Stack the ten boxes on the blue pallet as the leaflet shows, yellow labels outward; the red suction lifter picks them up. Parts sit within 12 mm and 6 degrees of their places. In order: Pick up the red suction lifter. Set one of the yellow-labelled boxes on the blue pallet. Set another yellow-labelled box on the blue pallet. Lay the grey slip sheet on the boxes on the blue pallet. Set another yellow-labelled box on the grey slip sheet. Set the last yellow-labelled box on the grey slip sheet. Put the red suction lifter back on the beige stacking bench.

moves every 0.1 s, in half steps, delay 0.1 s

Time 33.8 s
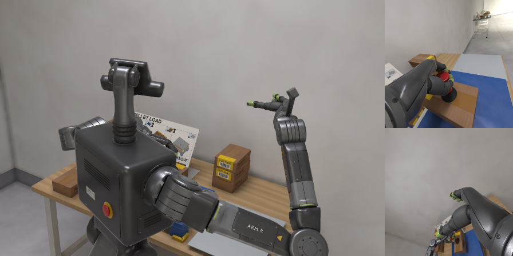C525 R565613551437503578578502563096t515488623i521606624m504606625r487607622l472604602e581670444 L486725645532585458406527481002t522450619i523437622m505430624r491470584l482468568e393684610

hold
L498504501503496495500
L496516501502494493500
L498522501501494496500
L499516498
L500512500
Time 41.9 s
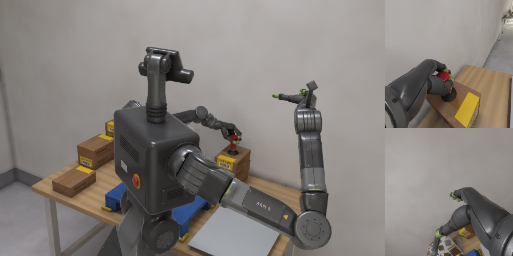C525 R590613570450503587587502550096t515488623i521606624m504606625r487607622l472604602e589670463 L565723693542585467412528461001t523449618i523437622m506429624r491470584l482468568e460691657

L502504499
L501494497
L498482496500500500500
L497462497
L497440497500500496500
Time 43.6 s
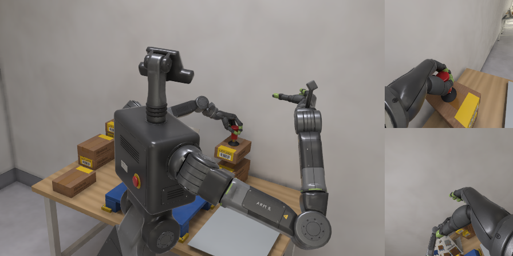C525 R590614571450503587587502550096t515488623i521606624m504606625r487607622l472604602e589670463 L565710693542584466412528461001t523449618i523437622m506429624r491470584l482468568e458686660

hold
hold
hold
L492492482502492499500e474492505
L484492464503482501500
L472492442503474501500
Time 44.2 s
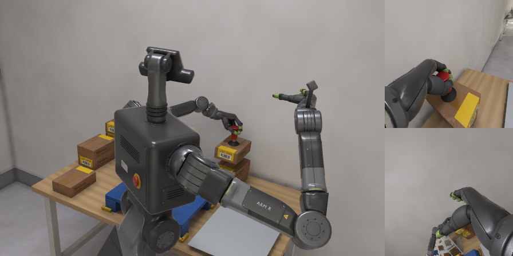C525 R591614571450503587587502550096t515488623i521606624m504606625r487607622l472604602e589670463 L564710690543585469414528456001t522449618i523437622m506429624r491470584l482468568e452685660

L467490432500470500500
L466488423499468498500
L470488424499468498500
L476488436501472497500
L482490451501476497500
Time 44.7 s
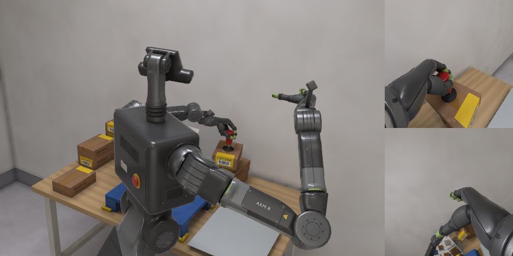C525 R590614571450503587587502550096t515488623i521606624m504606625r487607622l472604602e589670463 L557708673550584482429528436000t523448618i523437622m506430624r491470584l482468568e437683659

L489492474500486500500
L495494489
hold
hold
hold
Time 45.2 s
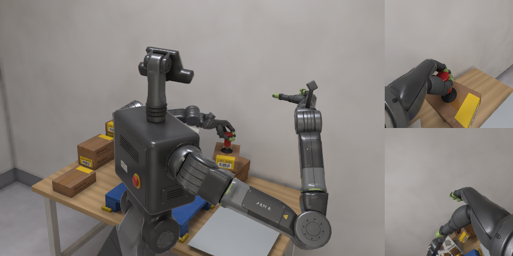C525 R590614571450503587587502550096t515488623i521606624m504606625r487607622l472604602e589670463 L556708670551584485433528431000t523448618i523437622m506430624r491470584l482468568e436685658

hold
B500500501
B497496508
B492490520
B485483535
L495488489 B480477548
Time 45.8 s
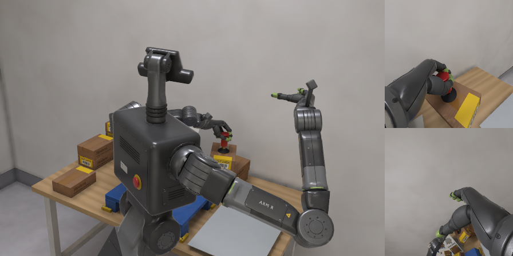C525 R588614573445503584584502555096t515488623i521606624m504606625r487607622l472604602e592670463 L548709670552584487437528428000t523448618i523437622m506429624r491470584l482468568e429685650

B477471559
B474466568
B472464572
B472464573
B473465570
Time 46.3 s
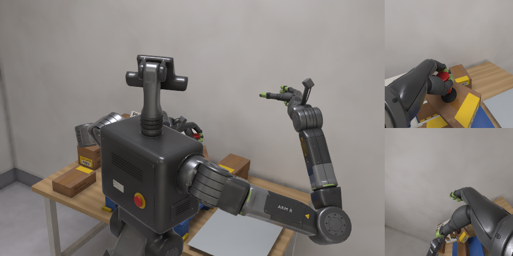C525 R575613574426503567568502574096t515488623i521606624m504606625r487607622l472604602e606670470 L512708658554584501457528414000t523448618i523437622m506429624r491470584l482468568e402685610

B475468565
B478473557
B482478546
B488485531
B493492517
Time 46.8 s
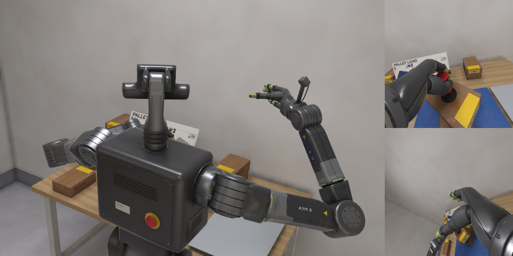C525 R565613572415503552552502585096t515488623i521606624m504606625r487607622l472604602e615670478 L487708643552584511474529408000t523448618i523437622m506430624r491470584l482468568e388685576

hold
hold
hold
hold
hold
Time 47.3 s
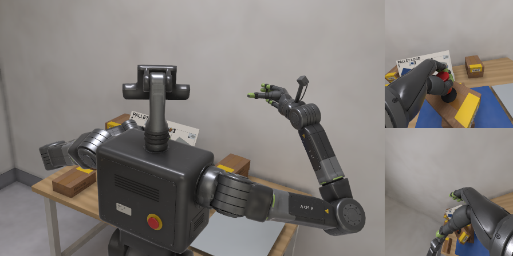C525 R564614574414503551551502586096t515488623i521606624m504606625r487607622l472604602e616670479 L486708644552584511475528407000t523448618i523437622m506429624r491470584l482468568e387685574

hold
hold
hold
hold
L502496478500492500500
L504498456502482500500
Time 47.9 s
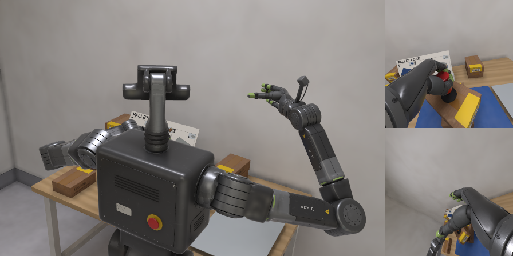C525 R564614574414503551551502586096t515488623i521606624m504606625r487607622l472604602e616670479 L486708643552584512475528407000t523448618i523437622m506429624r491470584l482468568e387686573

L508500430502472500500
L507500420502466502500
L510500415502462500500
L507502416502462500500
L510502415502462500500
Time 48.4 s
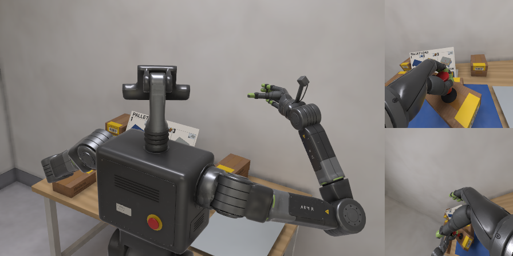C525 R564614573414503551551502586096t515488623i521606624m504606625r487607622l472604602e616670479 L488709627548584526501529404000t523448618i523436622m506429624r491470584l482468568e394701566

L510504415500462502500t495474481r500499501
L510504415500462502500t494474480r500499502
L507508416500464502500t492473480r499498503e579560469
L507528422502466502500r499498506e564552460
L506552432502470502500r498497508e545544450
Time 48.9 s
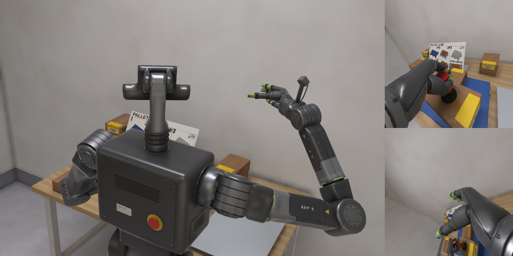C525 R564614573414503551551502586096t515488623i521606624m504606625r487607622l472604602e616670479 L491712607537584540531530410000t523448618i523437622m505430624r491470582l482468568e411717558

L504564452500480502500r498496509e520532454
L500556474500490502500e501518466
L499532490e495506484
L498510496e499502494
Le502500500
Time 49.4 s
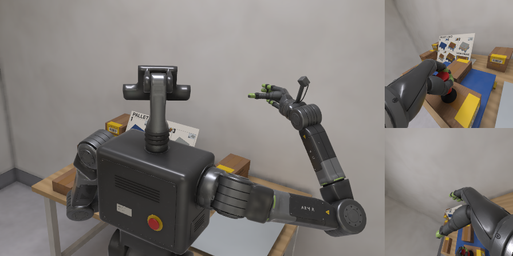C525 R564613573414503551551502586096t515488623i521606624m504606625r487607622l472604602e616670479 L492725599531584545542531414000t523448618i523436622m506430624r490471584l482468568e413721550

hold
hold
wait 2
L498496502
L498498502500498500500
hold
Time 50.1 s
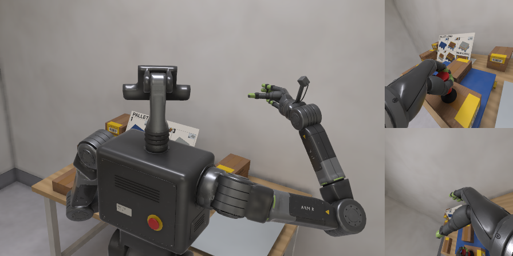C525 R564614573414503551551502586096t515488623i521606624m504606625r487607622l472604602e616670479 L491725599531584545542530414000t523448618i523436622m506430624r490471584l482468568e414721550

hold
hold
L503506510
L510518521504500502500
L514520525
L510518519
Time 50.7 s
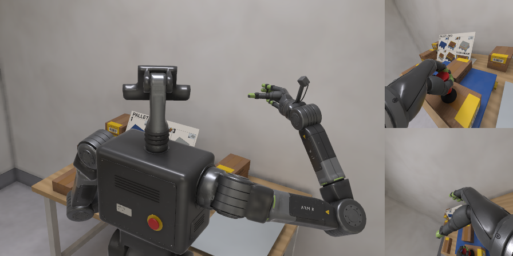C525 R564613573414503551551502586096t515488623i521606624m504606625r487607622l472604602e616670479 L493728602530583546542532415000t523448618i523436622m506430624r490471584l482468568e414722551

L505514510
L500514504e494496501
L498512498e492496501
L498512500498500500500e494498501
L498508504490502495500
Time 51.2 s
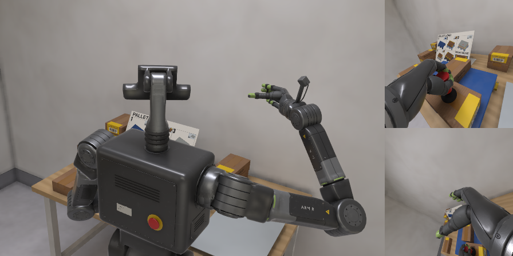C525 R564613573414503551551502586096t515488623i521606624m504606625r487607622l472604602e616670479 L494731605530583547542533416000t523448618i523436622m506430624r490471584l482468568e414721551

L495506510481500492500
L493504513475500490500
L490504517471500487500
L490506517471500487500
L490506517473500490500
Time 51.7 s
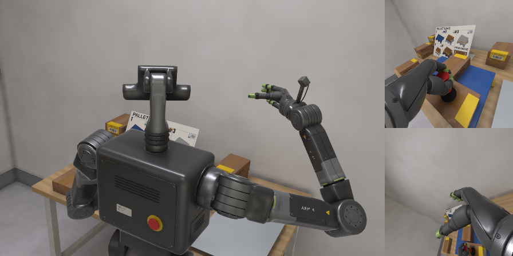C525 R565613573414503551551502586096t515488623i521606624m504606625r487607622l472604602e616670479 L493730606537586534544516412000t523448618i523437622m506429624r490471584l482468568e413720553

L493506513479500490500
L495508508485502493500
L496508504
hold
hold
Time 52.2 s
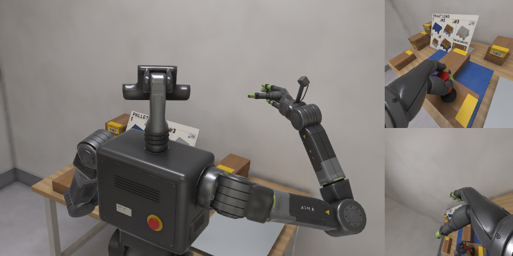C525 R564613573414503551551502586096t515488623i521606624m504606625r487607622l472604602e616670479 L492730608543587524544503410000t523448618i523436622m506429624r490471584l482468568e412719554

hold
L494484503498498500500e499494512
L481460508e496490522
L453454528502494500500e470480517
L424474543506492503500e441470505
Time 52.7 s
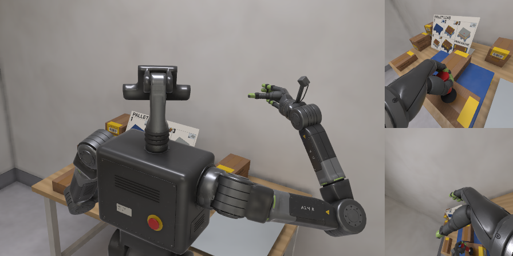C525 R565614573414503551551502586096t515488623i521606624m504606625r487607622l472604602e616670479 L488725611542587524546502411000t523448618i523436622m506429624r490471584l482468568e410717557

L405490552508490505500e420462495
L403498554508490503500e417460489
L403504554508488503500e419456485
L403512556508488505500e425454481
L403516554508488505500e432456478
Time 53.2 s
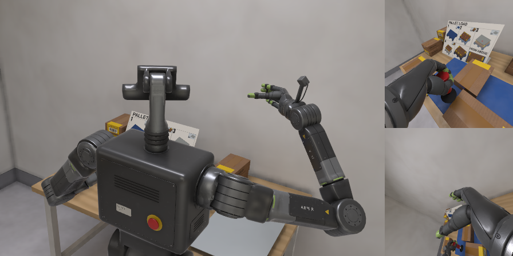C525 R564613573414503551551502586096t515488623i521606624m504606625r487607622l472604602e616670479 L463725624537587533554510416000t523447618i523436622m506429624r490471584l482468568e390707553

L405518556508488505500e440458477
L405520554508488505500e450460479
L407520554508488505500e458464480
L405520554507488507500e465470483
L407518556507488507500e473476486
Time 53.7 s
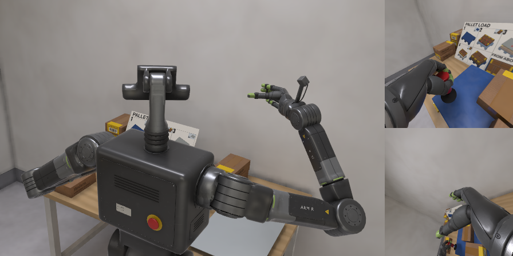C525 R564613573414503551551502586096t515488623i521606624m504606625r487607622l472604602e616670479 L439730637529586542561517423000t523447618i523436622m506429624r490471584l482468568e378697548

L407520556507488507500e479480488
L407520556507488507500e485484493
L407520556507488507500e488486497
L409520554507488507500e494492499
L407520556505488507500e500496504
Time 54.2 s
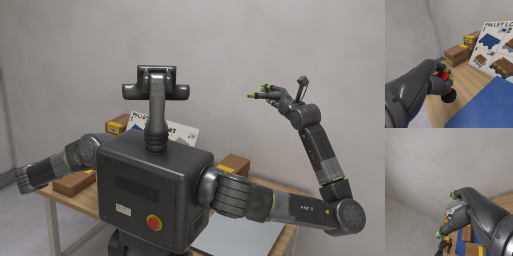C525 R564613573414503551551502586096t515488623i521606624m504606625r487607622l472604602e616670479 L414736651520585549567524430000t523447618i523436622m506429624r490471584l482468568e375693546

L407520556505488507500e503500508
L409518556505488507500e507502515
L411520556507488509500e510504519
L409520556505488509500
L413518554505490509500
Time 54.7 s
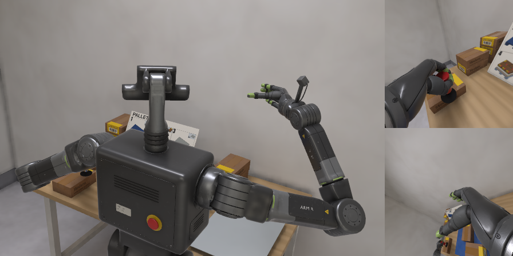C525 R564613573414503551551502586096t515488623i521606624m504606625r487607622l472604602e616670479 L389742665510583554572531438000t523447618i523436623m506429624r490471584l482468568e376693550

L428516546503490506500
L447512533504492504500
L470504517
L491500505502498502500
hold
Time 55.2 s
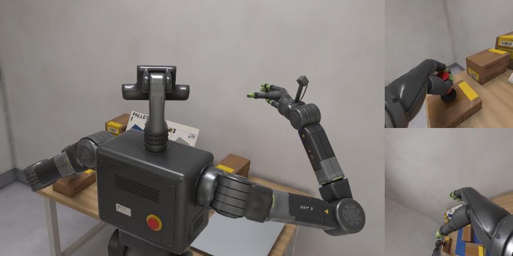C525 R564613573414503551551502586096t515488623i521606624m504606625r487607622l472604602e616670479 L377745672505582556574535442000t523447618i523436623m506429624r490471584l482468568e380695555

hold
hold
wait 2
L504496498
hold
hold
